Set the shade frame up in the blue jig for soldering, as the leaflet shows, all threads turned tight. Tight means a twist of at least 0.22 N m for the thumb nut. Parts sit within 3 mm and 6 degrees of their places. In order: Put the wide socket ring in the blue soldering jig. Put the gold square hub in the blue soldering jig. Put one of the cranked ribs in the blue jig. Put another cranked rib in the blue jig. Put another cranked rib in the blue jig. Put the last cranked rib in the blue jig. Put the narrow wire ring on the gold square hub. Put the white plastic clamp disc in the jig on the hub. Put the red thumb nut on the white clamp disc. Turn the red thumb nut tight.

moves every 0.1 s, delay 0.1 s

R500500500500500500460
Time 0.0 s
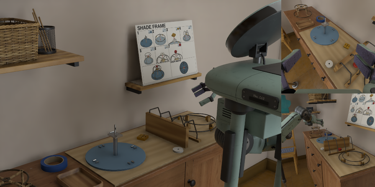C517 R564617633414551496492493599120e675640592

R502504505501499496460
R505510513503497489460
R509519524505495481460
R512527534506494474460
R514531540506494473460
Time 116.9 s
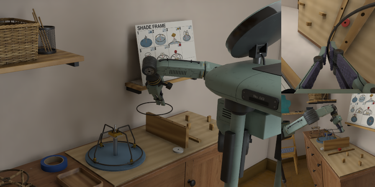C517 R526637682524584549464554424006e601595644

R475496481499496500500e481495500
R475496481499496501500e480494499
R475496481499496501500e480496499
R475497481499496501500
R475497481500496500500
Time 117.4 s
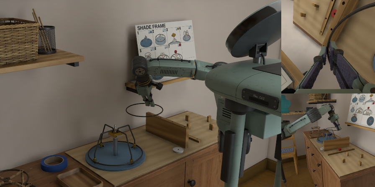C517 R513635672520584550470554421006e590593644

R476497482500496500500
R475497481499496500500
R476499481499496500500e479497496
R476500481499495501500e480497496
R476501481499494501500e480499496
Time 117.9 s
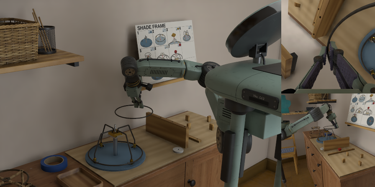C517 R499633661517585550476553419006e578593643

R477503482499494500500
R478505482500495500500
R480506483500495501500
R482507484499494501500
R483507486499494500500
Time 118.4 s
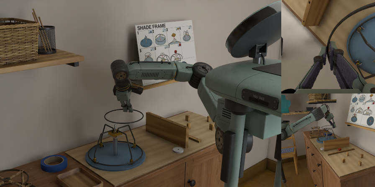C517 R487635651511585551484553417006e568593641

R485508488499495500500e488501497
R487508489499496500500
R489508490499496500500
R490507491499496500500
R491507492499497501500
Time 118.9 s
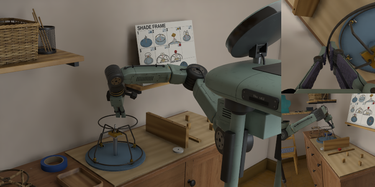C517 R480640645507586551492551415006e561595640

R493506493499497501500
R494505495500497500500
R496504496
R498502498
R499501499499499500500
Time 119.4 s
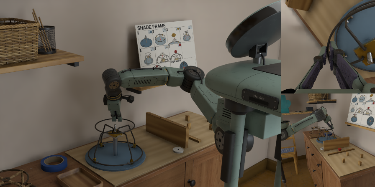C517 R476643641504586551496551414006e559597640

hold
R500500500500500500500
hold
hold
hold
R501502500501500501500
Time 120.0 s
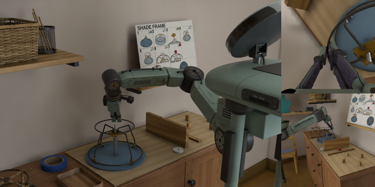C517 R476643641504586551496551414006e558597640

R501504500
R501505500
R500505500
R500505500
R500505500
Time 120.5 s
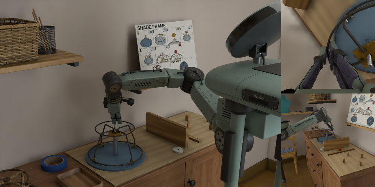C517 R476646641503586552496552415006e559598640

R500505500
R500505500
R500505500
R500505500
R500505500
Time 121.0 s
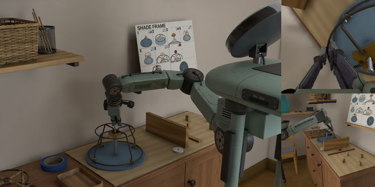C517 R476648641503586552496552415006e559600641

R500504499e500499500
Re501497499
R500501500
hold
hold
R500500500500500500514
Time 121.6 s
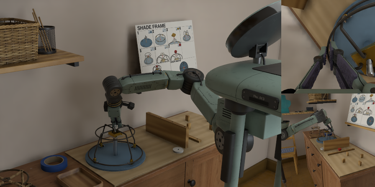C517 R476650641503586552496552414006e559600641

hold
hold
hold
hold
hold
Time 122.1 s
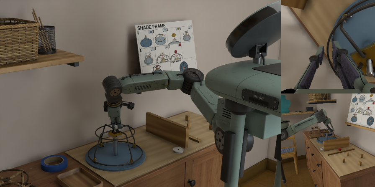C517 R476650641503586552496552414020e559600641

R500495497
R501486493
R508478494498496498500
R520474500496490495500
R534477506494484492500
R546487507491479490500e548497511
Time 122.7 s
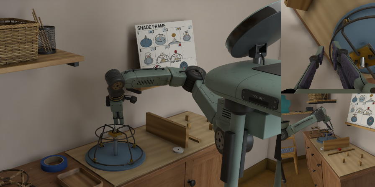C517 R480642639502587549504549413020e563596641

R551499504490476488540
R552510500491475488540
R551519497491475488540
R551524496492475489537e550512503
R549526495492476489500e551504497
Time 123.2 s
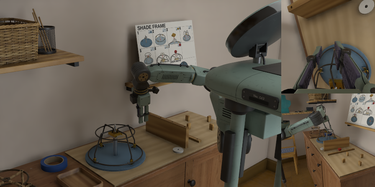C517 R506642641502593536550531419035e590601647

R549526494493476489500e548511497
R548527494493477490500e547511494
R546527494494478491500e546505489
R541524494495481492500e540508489
R535521495495484493500
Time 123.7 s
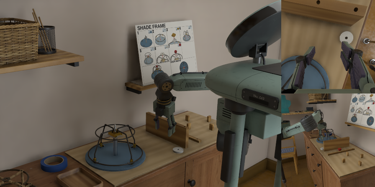C517 R532656638505596527584510447064e616605645

R526516497496488495500e525509492
R519511498497492497500e520495489
R512506498498495498500e512490490
R506504499e506495495
hold
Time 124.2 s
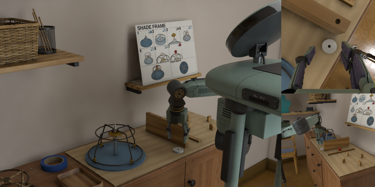C517 R546664636508597522594501465064e630607639

R501500500
hold
R500500500
hold
R500505500
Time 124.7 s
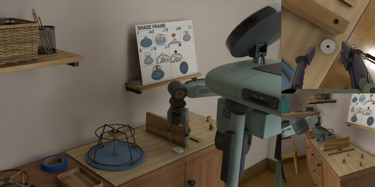C517 R546665636508597522594500466064e631606639

R500514501
R501521503
R501523503
R501521502
R500517502e500504501
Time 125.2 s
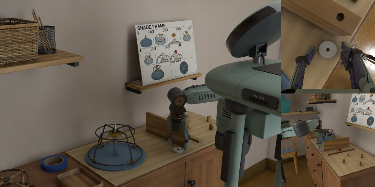C517 R547674637508597522594500466064e631611640

R500511501500499500500e500500500
Re500501500
hold
hold
R500500500500500500460
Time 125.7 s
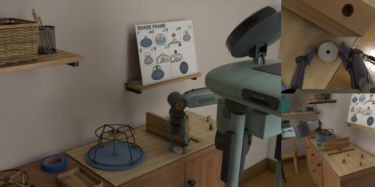C517 R547677638508597522594500466064e631612641

R500500500500500500460
R500500500500500500460
R500501501500500500460
R499501501500500500460
R499502501501500501490
